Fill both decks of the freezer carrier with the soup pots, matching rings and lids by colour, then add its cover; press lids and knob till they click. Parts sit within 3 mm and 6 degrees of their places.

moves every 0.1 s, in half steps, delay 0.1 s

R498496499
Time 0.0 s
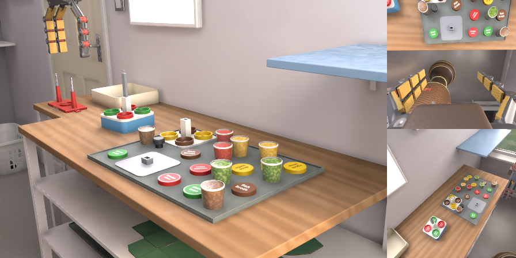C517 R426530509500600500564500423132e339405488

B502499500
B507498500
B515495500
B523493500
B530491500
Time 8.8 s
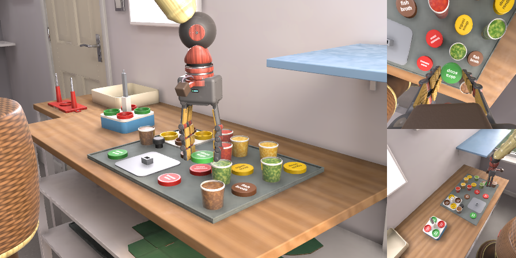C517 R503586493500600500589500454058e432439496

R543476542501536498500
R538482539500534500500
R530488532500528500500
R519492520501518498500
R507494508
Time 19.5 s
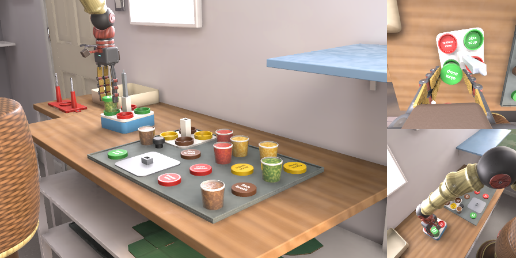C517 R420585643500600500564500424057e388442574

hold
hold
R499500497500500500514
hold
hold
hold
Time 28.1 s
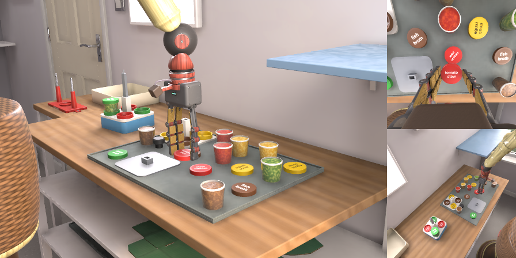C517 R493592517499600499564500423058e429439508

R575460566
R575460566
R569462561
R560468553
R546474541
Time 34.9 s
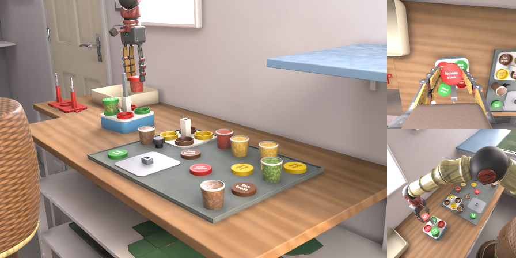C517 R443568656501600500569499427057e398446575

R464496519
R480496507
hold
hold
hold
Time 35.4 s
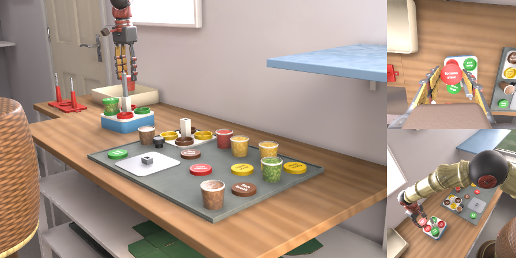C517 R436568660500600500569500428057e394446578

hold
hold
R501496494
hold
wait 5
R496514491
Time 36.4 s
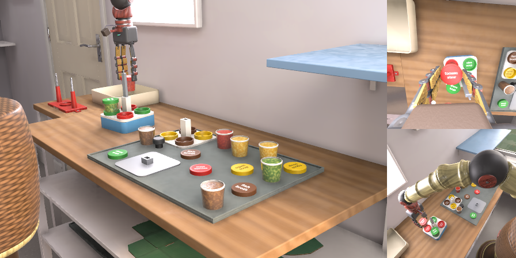C517 R436568660500600500569500428057e394446577

R490534485
R488556484
R491558491
R497552494
R500538496
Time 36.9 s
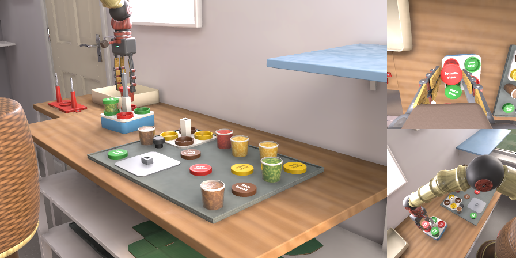C517 R434580658500600500569500428057e394450579

R501526498
R500520496
R498512495
hold
hold
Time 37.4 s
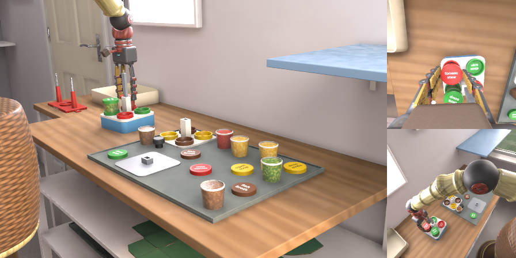C517 R435586658500600501569500428057e395453581

R498500495499500502514
hold
hold
hold
hold
hold
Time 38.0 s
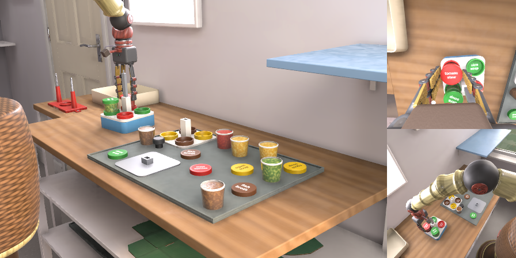C517 R434586658500600500569500428060e395454581

hold
R499494497
R499482497
R499460497
R499430497
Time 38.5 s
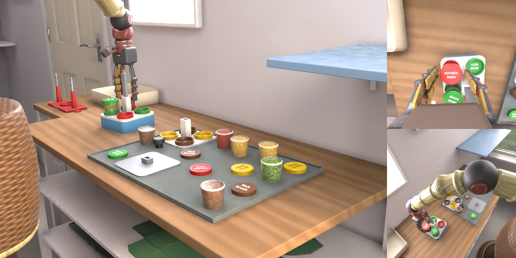C517 R434586657500600500569500428071e395454581

R499402497
R502386492
R507380483
R516390463
R528402440
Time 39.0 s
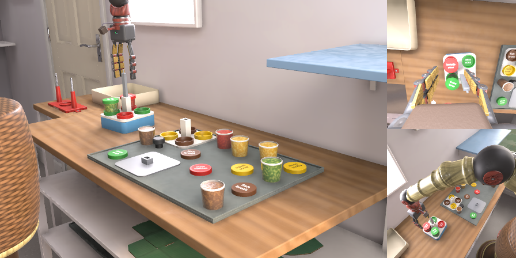C517 R435566657500600501569500428071e392441574

R539432416
R546464400
R550496393498500499500
R552516394
R549528394
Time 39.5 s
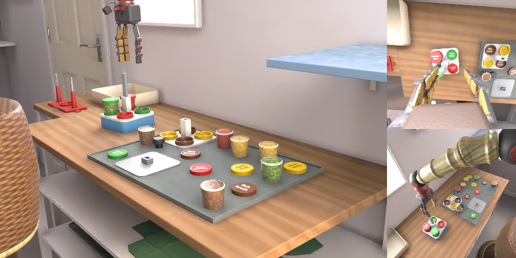C517 R444549636500600501569501428071e393428558

R550532393
R550534393
R550532393
R549534394
R549532394
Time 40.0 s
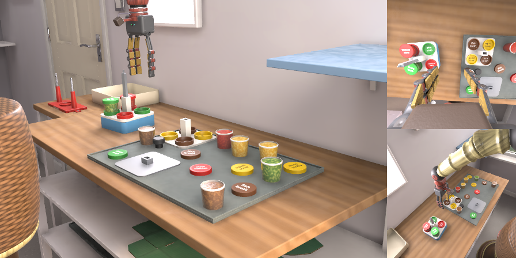C517 R457558610500600501569501428071e399426547

R549534394
R549532394
R549532394
R550534393
R550534393
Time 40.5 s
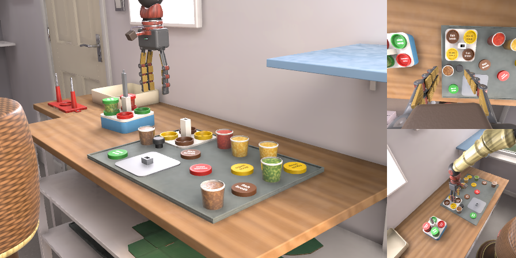C517 R470567584500600501569501428071e406427537

R549534394
R548534396
R548534396
R551532395
R549532394
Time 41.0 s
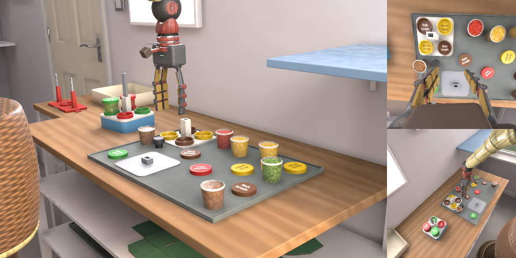C517 R481576560499600501569501428071e416430527

R548532396
R547534398
R544532403
R539528412
R531520430
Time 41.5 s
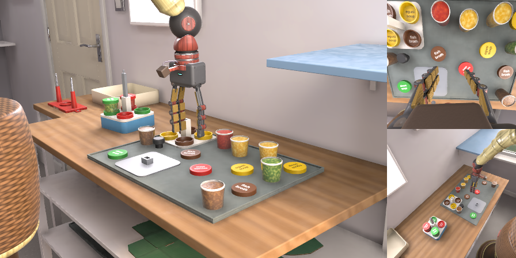C517 R495586531499600501569501428071e427437516

R522514451
R513506473
R504500489
hold
hold
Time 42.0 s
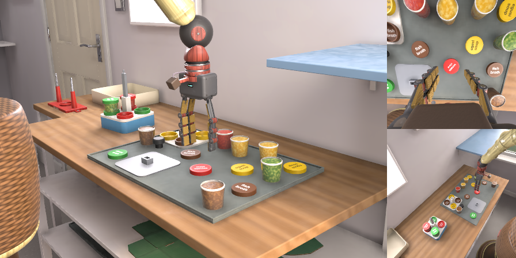C517 R500590520499600501569501428071e432441510

hold
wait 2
R496498503
R495498504
hold
hold
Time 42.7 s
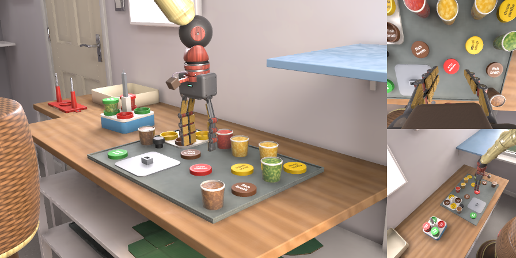C517 R500590520500600500569500428071e432441510

hold
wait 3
R497512501
R497530501
R496548500
R498554499
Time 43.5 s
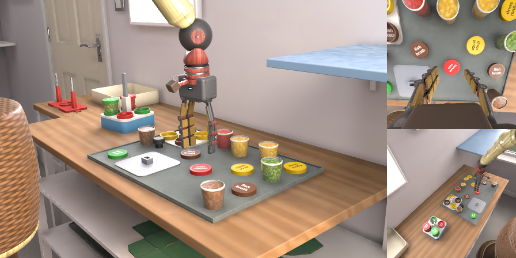C517 R500593520500600500569500428071e433443511

R498548499
R497538501
R497526501
R496520500
R498510499
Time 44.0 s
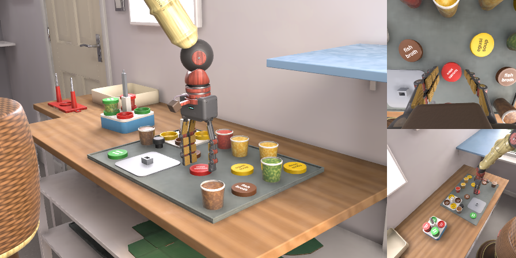C517 R500605520500600500569501428071e438450511

hold
hold
hold
R496496500498500499460
R497496501498500499460
R497496501500500500460
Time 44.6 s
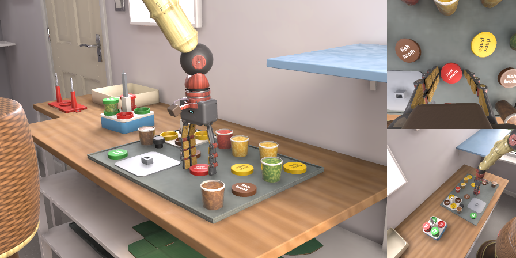C517 R500606520500600500569500428071e439452511

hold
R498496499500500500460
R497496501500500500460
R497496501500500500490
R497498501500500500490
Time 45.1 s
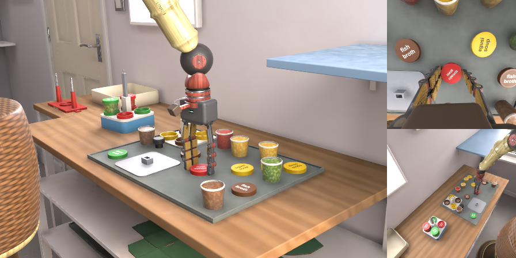C517 R500606520500600500569500428058e439452512

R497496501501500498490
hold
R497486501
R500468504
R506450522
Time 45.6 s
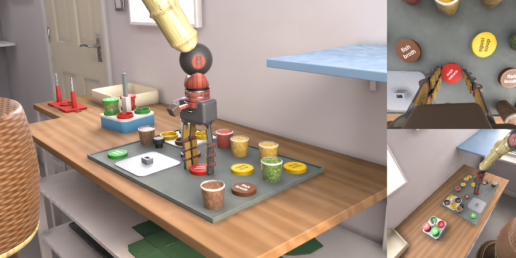C517 R500606520500600500569500428058e438451511

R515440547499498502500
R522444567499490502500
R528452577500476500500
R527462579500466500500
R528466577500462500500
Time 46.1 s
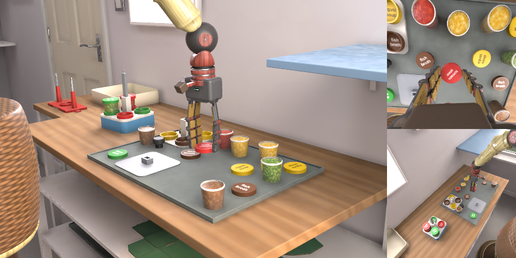C517 R505594532500600500575500433059e435446517

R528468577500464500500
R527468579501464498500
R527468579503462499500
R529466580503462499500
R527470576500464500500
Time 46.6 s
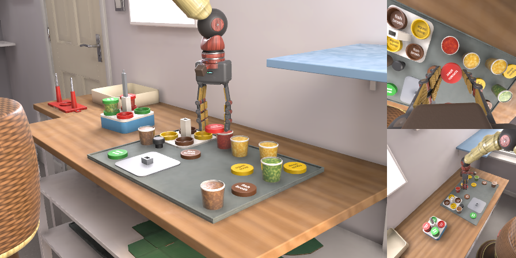C517 R513586552500600500592500461058e436448527

R525472571501468498500
R518476558501472498500
R513480543501480498500
R508486527501488498500
R503492511500494500500
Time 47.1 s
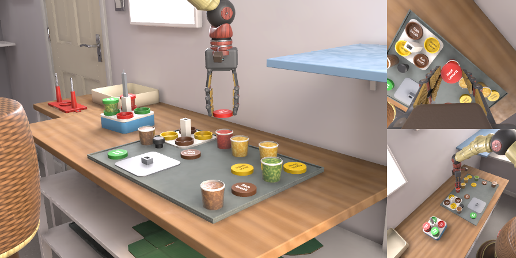C517 R519581568500600500599500485058e438452535

R499496502
hold
hold
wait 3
R497510494
R496526486
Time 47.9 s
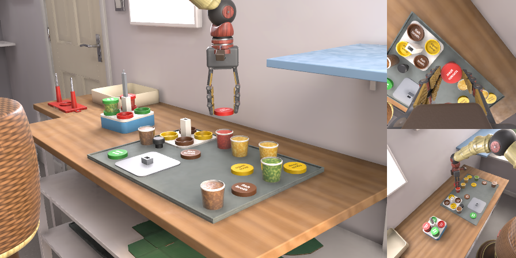C517 R520580570500600500599500489058e438453535

R495544484
R499550486
R498544492
R497532496
R496518500501500498500
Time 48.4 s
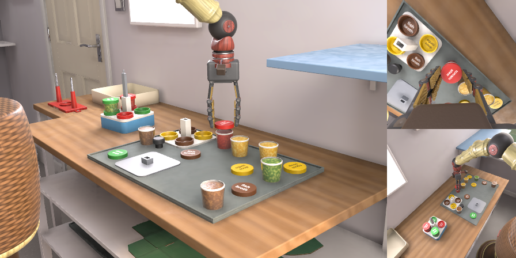C517 R520591567499600500599500489058e441458535

R496514500
R496506500
R498500499
hold
hold
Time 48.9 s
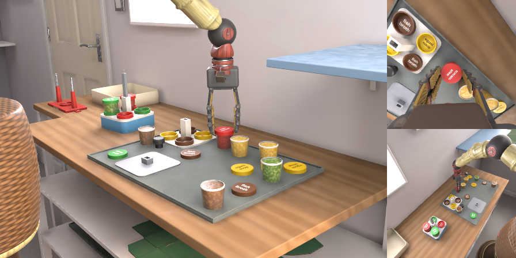C517 R519595567500600500599500489058e442460535

hold
R497506501
R497518501
R497526501
R496532498
R496534498
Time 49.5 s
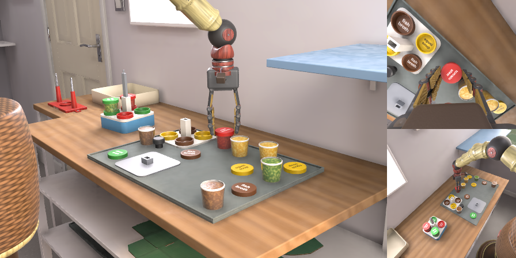C517 R519595567500600500599500490058e442461536

hold
hold
R496528498
hold
R496514498
R496492498
